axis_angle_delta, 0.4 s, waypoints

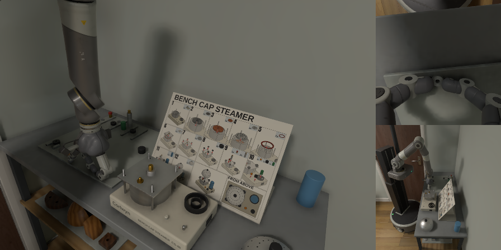R 389 169 812, 0 0 -100, -29 96 0, 11, tips 0 -19 158, 30 124 158, 0 15 160, -30 124 157. Base. Camera 282 -511 1342, 51 73 -45, 84 -54 7

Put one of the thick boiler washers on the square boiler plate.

position: 0.0 0.0 0.6; rotation: 0.33 0.01 -0.95 0.9; gripper: 0.0; thumb: 0.0 0.2 -0.1; index: 0.0 -1.2 1.0; middle: 0.0 -0.5 -0.2; ring: 0.0 -1.2 1.0
base: 0.0 0.0 -0.1
